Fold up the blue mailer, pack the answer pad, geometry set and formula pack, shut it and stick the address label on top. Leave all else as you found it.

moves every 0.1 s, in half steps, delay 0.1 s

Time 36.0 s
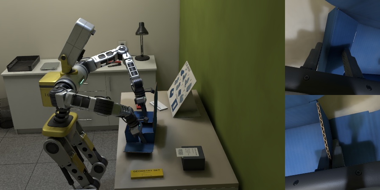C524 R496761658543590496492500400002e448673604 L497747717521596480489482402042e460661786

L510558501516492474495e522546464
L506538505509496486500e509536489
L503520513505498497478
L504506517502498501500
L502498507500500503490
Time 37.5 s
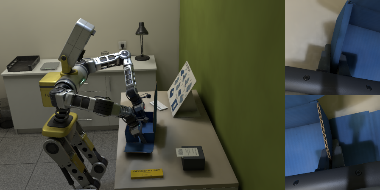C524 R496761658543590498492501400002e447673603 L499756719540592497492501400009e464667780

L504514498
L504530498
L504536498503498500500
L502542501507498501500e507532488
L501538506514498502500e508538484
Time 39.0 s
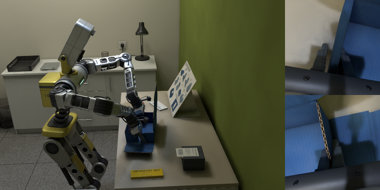C524 R496761658543590497492500400002e448674604 L499760721540591505491510401022e466672777

R493494502 L502536507
R497454503 L504536508508496496500
R497414500501500498500e484442482
R496404486509504508500 L503528503498496496500
R495416472519508518493 L503520497490496497500
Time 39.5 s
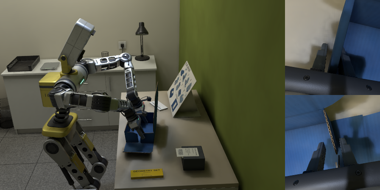C524 R493748658542591498492501400030e446667601 L499760720540592506491510401021e466671777

R492448444524510525500 L503518497487496497500
R493480418526510525487 L503518497490496497479
R490502406526510525500 L503518500495496496500
R490510403524510525490
R491516404524510525500 L502520501
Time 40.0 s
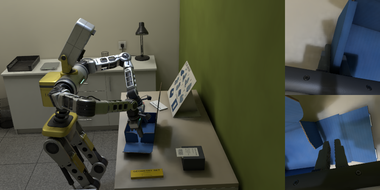C524 R491738641524596514482519404010e430664584 L499759719539592497493499400010e464672781

R492522407524512525500
R493536411524510525500
R494550420522510524500e491532492
R494572448516506516500e506530502
R496588483
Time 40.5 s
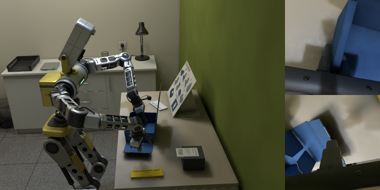C524 R488748615504593536465535413000e420672577 L499759719539592496492499400010e464672781

R500574518504496498500
R506542546508490494500
R508520569506476489500
R507510579502464486500
R508502572500468484500
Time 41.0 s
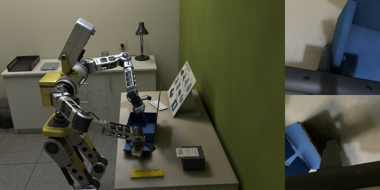C524 R488761625503591542478541412000e425680580 L499759719539592496492499400009e464672781

R508492546499478489500
R505476528504490495500
R502458523511496499500
R503446528516500500500
R504440539518500500500e494482495
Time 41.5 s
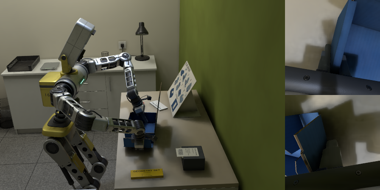C524 R490754635503588547494547412000e427679581 L499759719539592496492499400009e464672781

R504444555517500498500
R504454564514500499500
R504466573510500501500
R504480579503500503538
R504498561489498501500
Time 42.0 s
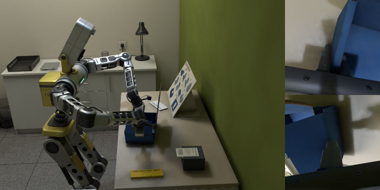C524 R491741652505582557494557418000e429676583 L499759719539592496492499400009e464672781

R505512535474500499531e540466539
R511522522456504487500e543448546
R517530514440506469497e545432561
R519542508440508460500e548440574
R516552500445512460500e547472575
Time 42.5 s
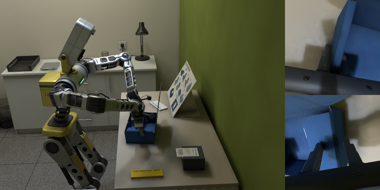C524 R493745660519595523497524403042e440665594 L499759719539592497492500400009e464672781

R513558497461510465500e536512554
R508560496478508476495e524550528
R505542494489504488500e509542505
R505520488495502496478
R502504486
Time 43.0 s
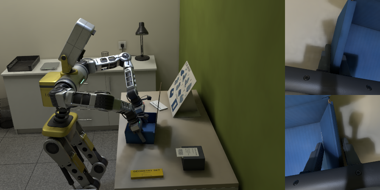C524 R495757660541591497493500400029e448668606 L499759719539592496492499400009e464672781

R501496493502498501490
R501494493499498502490
R501494498499500502493
L503520503503498497500
R502496501
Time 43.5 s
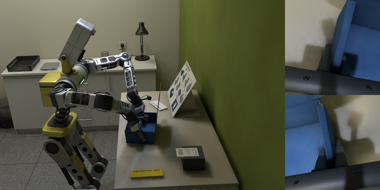C524 R495757658541591496492499400010e448668604 L499759719539592496492499400009e464672781

hold
hold
hold
hold
hold
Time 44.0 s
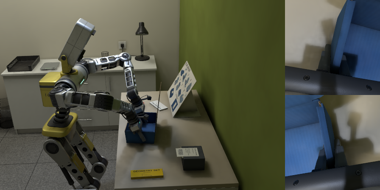C524 R495756658541591495491499400009e448667605 L499759719539592496492499400009e464672782

hold
R500516503
R500532503
R499536502499496502500 L502520501
R497540497495496503500 L502520504503498497516
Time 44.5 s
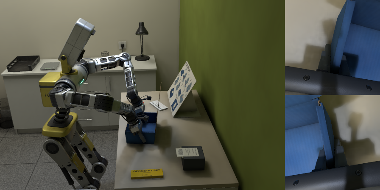C524 R495758657542591496491499400010e448669605 L499759719539592497492500400009e464672781

R497540495489498504500 L502514510514498496500
R496540489481498505500e514524524 L502508517525498495500
R497538487481500505500e512528520 L503516515524498496500
R496538486481502505510e512530520 L503528513518498497500
Re512526520 L503536513513498497500
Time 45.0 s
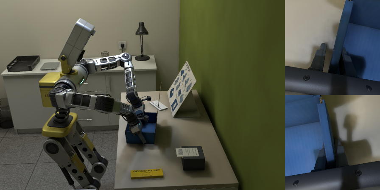C524 R495759657541591492494494400013e449671606 L499759720541591509492513401027e466671776

R498536490486504501500 L501540514
L501540514
R499536494 L501540514
hold
R499536494494502498500
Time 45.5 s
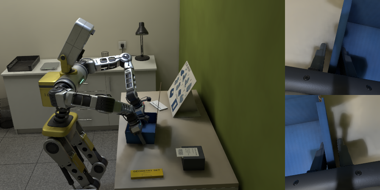C524 R495760656539591487494489401021e450672607 L499760720541591509491514401027e466671775

hold
hold
L501514508501496498497
L502494504493496499500
L503486500487498497476
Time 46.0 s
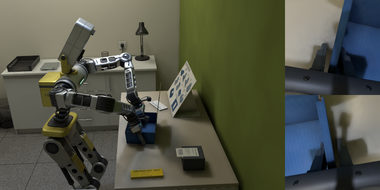C524 R495760656538592487494489401021e450672607 L499759720540591508492512401024e466671775

L503486497485498496500
L506492499493498496500
hold
hold
L506510502
L507524504
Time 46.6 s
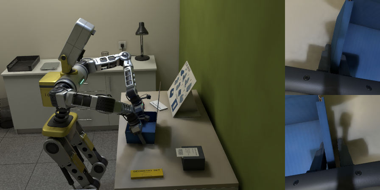C524 R495760657538592488495489401022e449672607 L498757719540592499492503400009e464670781

L507526504505496497500
L506522505510496498500
L506524505510496498500
L506526505513496497506
L506528508515496497500
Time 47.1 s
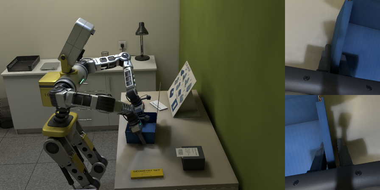C524 R495760657538591487494488401021e450672608 L498759720540592498491501400009e464672781

L505532509517496498509
L507532511520496498500
L505534512520496498510
R501536490 L505534512517494498508
L505534507
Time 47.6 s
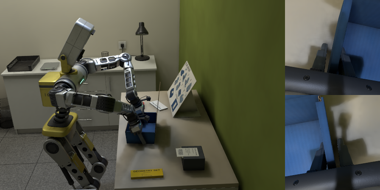C524 R495760657538591487494488401021e450672608 L499760721541591505491510401022e466672778

R501536490 L505534504
R501538490 L505536504
hold
hold
R500540487493502496504
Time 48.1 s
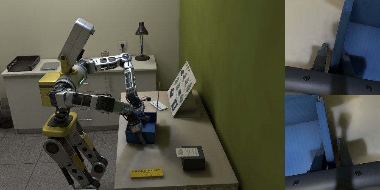C524 R495760657538591487494488401021e450672608 L498760721540591507492512401022e466672777

R500540487491502495509
R500540487491502495500
R499540489493502496500
hold
R501542490
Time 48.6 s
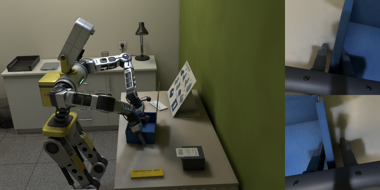C524 R495760656538591485494486401031e450672609 L498760721540591507492512401022e466672777

hold
hold
R501522493501502496500 L507520501501498496508
R500506497507502495500 L506504499497498497500
R501496498508502494500 L507496498495496496500
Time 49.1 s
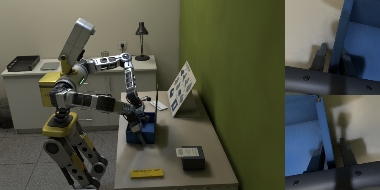C524 R495760657538592487494489401030e450672608 L498760721539592506492510401030e466672777

R501490498506502492500 L505490497494498495500
R501492498 L503492497
R500498500501500498500 L500496500
R500502500
L500502500
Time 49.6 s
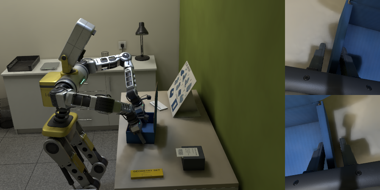C524 R495758657540591491493493401030e448671605 L499758720541591503493507400030e465671779

hold
hold
R500504500 L500504500
R498506499 L500506500
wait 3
R499490504508502499496 L501488493492502501496
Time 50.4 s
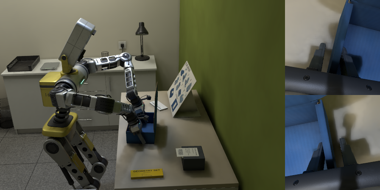C524 R495759657540591491493493401030e448671605 L499759720541591503493507401030e465671779

R496472507514504499500 L502470488486504501500
R496436505510504498500 L502438494
R500410497 L503414503497500500500
R501408474 L506410521
R502426447 L515426544500500500503e466458547
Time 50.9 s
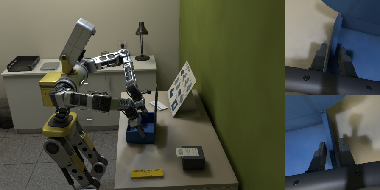C524 R494746657541591496490500400026e445665600 L500746719541591497491500400026e462665784

R506462421 L525462570e460480558
R507498401500500503517 L529496590500500500525e457502561
R509514393 L533514598
R507516394500502500517 L533516595499498502512
R506514406504510501500e451512459 L527514580493482505500
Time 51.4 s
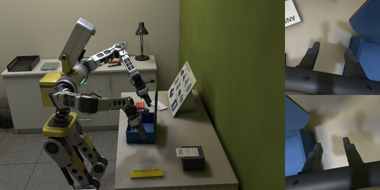C524 R495737635540592496490500400043e430661585 L506737739541591496491500400052e451661800

R506514421509524502505e463508472 L520512561488466508508
R505508444517542504500e479508485 L515510544483452512500
R502506463523556506505e489510491 L513508537478442513507
R502504470525562508500e495506496 L512506533478438513500
R502506473525564508505 L510506532481438513508
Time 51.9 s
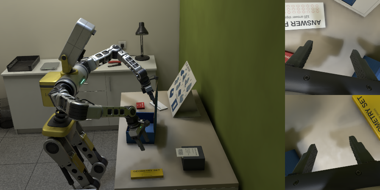C524 R496740616536593497462512408067e421664578 L512740755534594497526487404079e446664806

R502504473522566508500 L510504532483438514500
R502504473522566508505 L512504533483438514507
R503504471520564507500 L512506533486436514500
R502506470519564508505 L511506530488436514508e512500489
R502504470518566510500 L511506530488438514500e513498487
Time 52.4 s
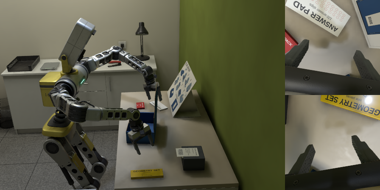C524 R497741609528596497415523452077e421666578 L515741764522597498577481439094e447666805

R502504473516566508505 L512506533490438512506
R502504473515566507500e505496504 L512506533493436512500
R502504473514566509505 L510506532494436513500
R503504471514568509500 L510506532494436513500
R502504470512568507505 L512504533495436512500
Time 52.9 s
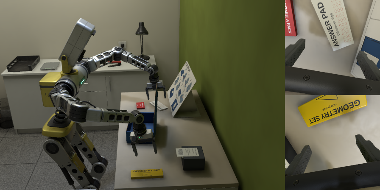C524 R497742601518598498403518515092e422666578 L518743773510599499599490496108e450667802

R502504470509566508500 L512506533498434512500
R502504473508566509500 L510506529501440511500
R502506473508568509500 L506504518499464507500
R503504471508568509500 L502502507500488503500
R502504470506568508500
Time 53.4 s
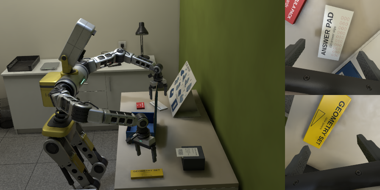C524 R498743593509600499431507572097e425668580 L521744780500600500588500548108e454669798

R502504473504562508500e515500510
R500502484502538504500e511496506
R501500496500514500500 L500500500
R500500500500502500500
hold
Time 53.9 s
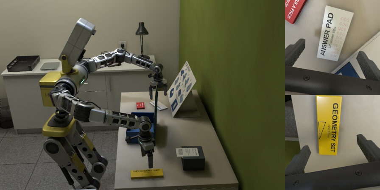C524 R498744587504600500468501595097e427668581 L521744780500600500588500548108e454669798

hold
hold
R500498500 L500498500
hold
L499498502
hold
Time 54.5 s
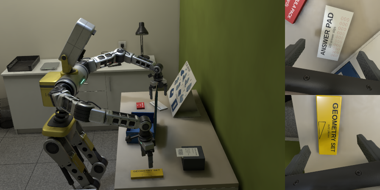C524 R498743588503600500468501595097e427668581 L521744780500600500588500548108e454669798

hold
hold
R502502488502528504500
R502502478502554507500
R501502483501540506500
hold
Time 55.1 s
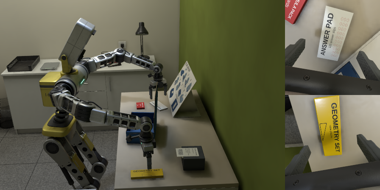C524 R498744585501600501488499599097e428669582 L521744780500600500588500548108e454669798

hold
hold
R494528501500502500494 L503528497500500500493
R489554501500502500487 L502556494500500500486
R490566499500502500500 L502566494
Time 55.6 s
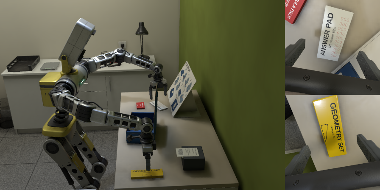C524 R498746584500600500494500600093e429670583 L521746780500600500588500548107e454670798

R497564500498502499496 L503562497498500499496
R499554502 L501554498
R499540502500500500496 L500542500500500500496
R500524500 L500522500
R501510498500500500490 L500508500500500500490
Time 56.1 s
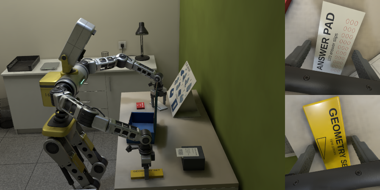C524 R496761585500600500495500600076e430677584 L521762779500600500588500548086e457678794

R500502500 L500502500
R500502500500500500485 L500502500500500500485
hold
hold
hold
R500500500 L500498500
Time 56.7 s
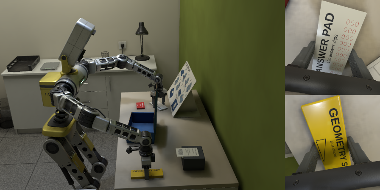C524 R496763585500600500496500600058e431677584 L521762779500600500588500548067e457678794

R500486500 L500486500e499484502
R500466500 L500466500
R498434499e488462493 L500434500
R500414500 L500416500
R500438500 L500440500
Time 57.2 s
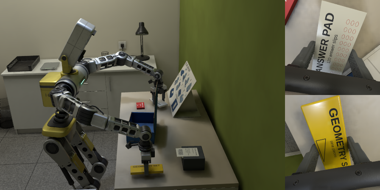C524 R496753584500600500496500600058e429673583 L521753779500600500588500548068e456674796

L500478500500500500500
hold
hold
L473488470500510500500
L446476437500520500500
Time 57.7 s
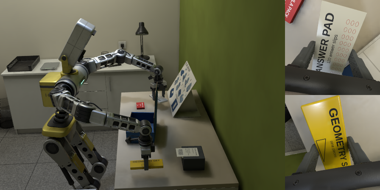C524 R496747584500600500496500600058e428670582 L521747779500600500588500548068e455670797

L435468428500524500500
L435470428500524500500
L435472428500524500500
L436470426499522502500e493474502
L442472423499522502500
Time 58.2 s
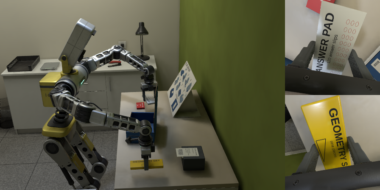C524 R496748584500600500496500600058e428670582 L503739759501600500596499526068e449664802

L450478417499524502500
L466486409500524500500
L483490402500524500500
L491494399499524502500
L495498400499522502500e544488425
